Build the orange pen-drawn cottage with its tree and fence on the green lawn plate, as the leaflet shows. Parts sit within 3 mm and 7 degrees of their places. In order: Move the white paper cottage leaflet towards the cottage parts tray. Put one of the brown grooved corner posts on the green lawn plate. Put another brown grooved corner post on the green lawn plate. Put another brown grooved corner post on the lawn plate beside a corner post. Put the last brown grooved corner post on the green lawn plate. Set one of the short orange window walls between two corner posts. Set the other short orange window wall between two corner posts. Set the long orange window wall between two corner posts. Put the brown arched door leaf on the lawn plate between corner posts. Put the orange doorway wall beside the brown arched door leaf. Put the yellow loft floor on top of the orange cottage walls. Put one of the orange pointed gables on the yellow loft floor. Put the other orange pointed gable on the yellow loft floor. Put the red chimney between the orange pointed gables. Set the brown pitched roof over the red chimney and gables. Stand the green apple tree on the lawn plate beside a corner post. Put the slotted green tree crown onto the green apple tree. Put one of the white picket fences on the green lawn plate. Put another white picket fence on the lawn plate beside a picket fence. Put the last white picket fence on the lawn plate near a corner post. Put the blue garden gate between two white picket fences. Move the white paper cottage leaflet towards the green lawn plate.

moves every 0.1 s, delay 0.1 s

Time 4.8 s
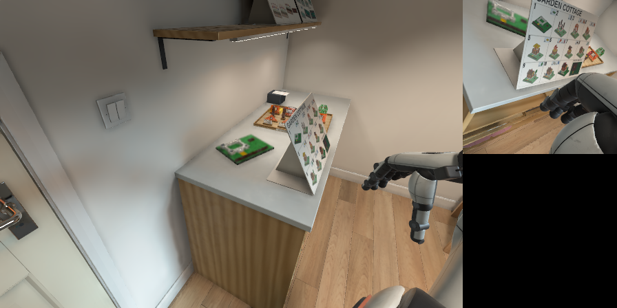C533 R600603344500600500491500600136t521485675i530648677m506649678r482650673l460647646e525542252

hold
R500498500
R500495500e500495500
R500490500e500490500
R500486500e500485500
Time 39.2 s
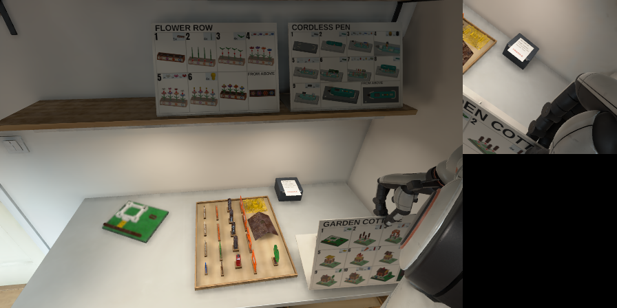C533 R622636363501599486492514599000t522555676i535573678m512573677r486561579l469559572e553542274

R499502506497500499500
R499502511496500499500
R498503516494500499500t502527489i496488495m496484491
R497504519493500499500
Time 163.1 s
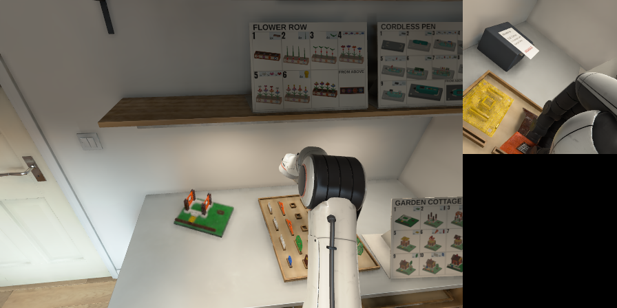C533 R596683424507600501599493515000t522557676i533575677m510575677r486558586l470557577e548568325

R455486507500491500500r500501496l500501497
R450490508500490500500
R450493507500489500500
R449494507500488501500r499502498l500501499
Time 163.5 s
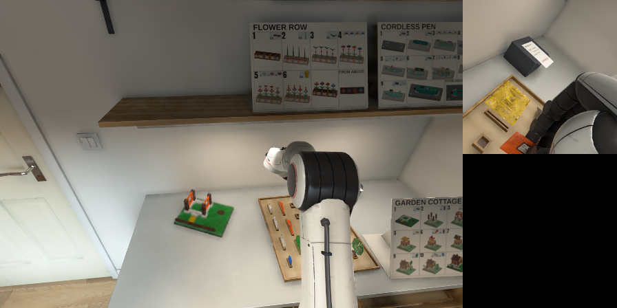C533 R578677427507600502596492528000t522557676i533575677m510575677r486559581l469559573e541563322

R449493508500487501500
R449494508500487501500
R449494507500487501500
R451493507500486501500
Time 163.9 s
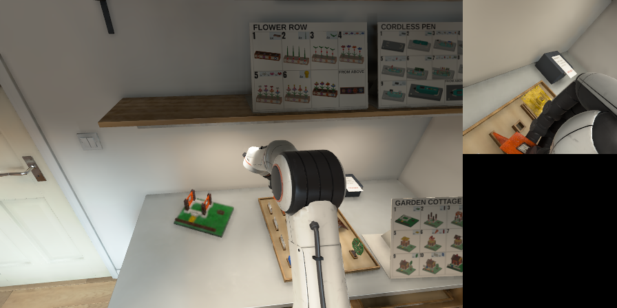C533 R552674431507600503587492548000t522557676i533575677m510575677r486561579l469560572e531561319

R451493507500486501500
R451493508500486501500
R451493508501486501500
R450493508501486501500
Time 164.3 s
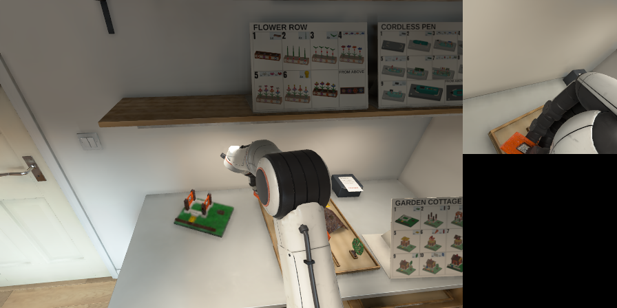C533 R530672435506600504575493566000t522557676i533575677m510575677r485561579l469560572e525561317

R451493507500486501500
R451493507500486501500
R450493508501487501500
R451494508501487501500
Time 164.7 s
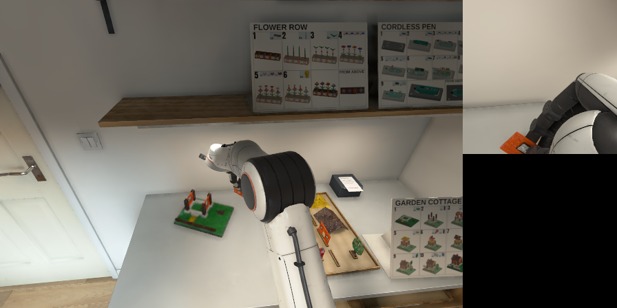C533 R511669438505600505562492578000t522557676i533575677m510575677r485561579l469560572e521562317

R451494508500487501500
R450492508500488501500
R452493508501489501500
R453494508501490501500
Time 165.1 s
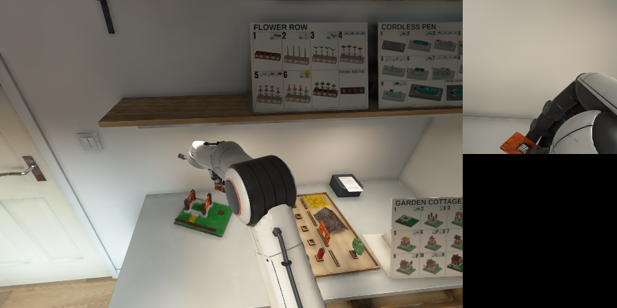C533 R485666442504600506544493590000t522557676i533575677m510575677r485561579l469560572e512567319

R457496506500492501500
R464500506501493501500
R474505504501495501500
R487508502501497501500
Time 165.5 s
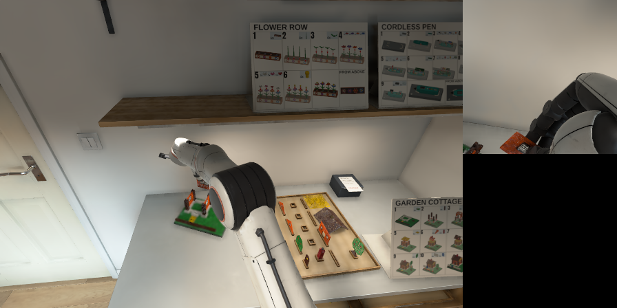C533 R468666446504600507533492594000t522557676i533575677m510575677r485561579l469560572e506573322

R495507501501498501500
R500504500
hold
hold
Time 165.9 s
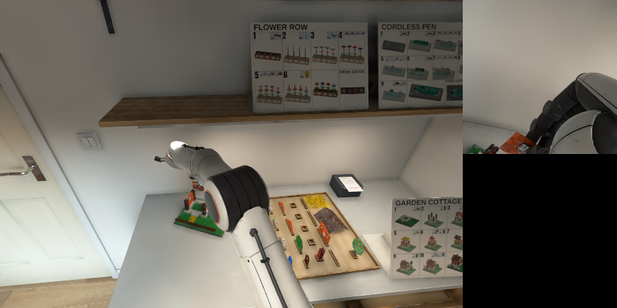C533 R465669446503600507531492595000t522557676i533575677m510575677r485561579l469560572e506574323

hold
hold
hold
R503498499
hold
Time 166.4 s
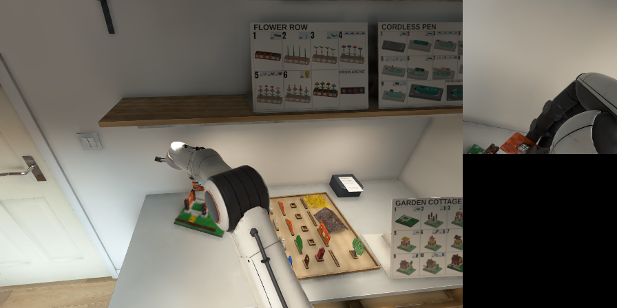C533 R465669446503600508531492595000t522557676i533575677m510575677r485561579l469560572e506574323

hold
hold
R501501499500499500500
R501504499
R501505499499499501500
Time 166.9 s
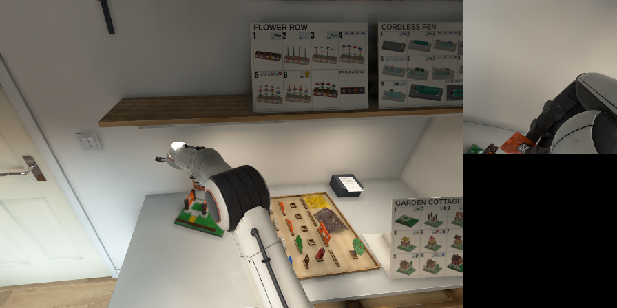C533 R465669446503600508530492595000t522557676i533575677m510575677r485561579l469560572e506574323

R500505498
R500502498500499501500
hold
hold
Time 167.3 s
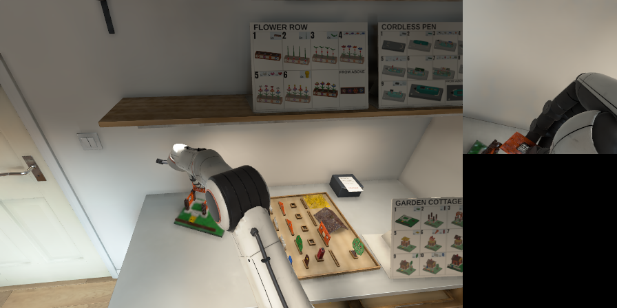C533 R465672446502600507529493595000t522557676i533575677m510575677r485561579l469560572e506574323

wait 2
R502500500
R502500500501501500500
R502500500
R501501500
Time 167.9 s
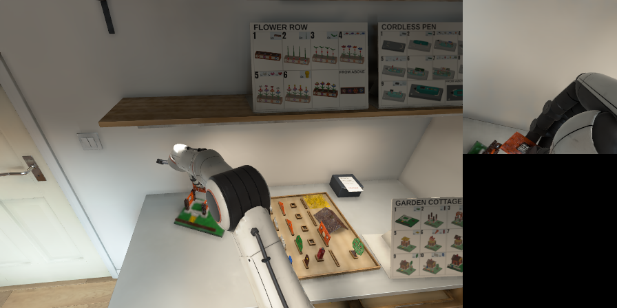C533 R465672446502600508530492595000t522557676i533575677m510575677r485561579l469560572e506574323

R502501500
R502501500
R502500500
R502500500t502525490i498488495m498487493
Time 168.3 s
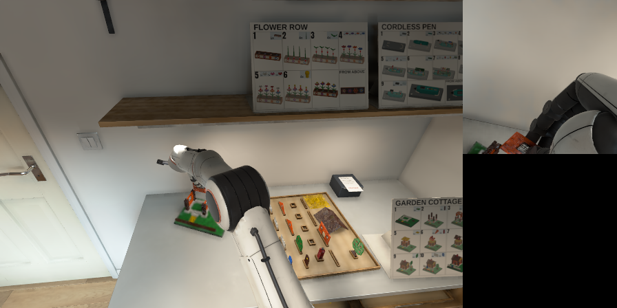C533 R465673447502600508530492595000t522557676i533575677m510575677r485561579l469560572e506575323

R502500500
R502501499
R501503498
R501499499
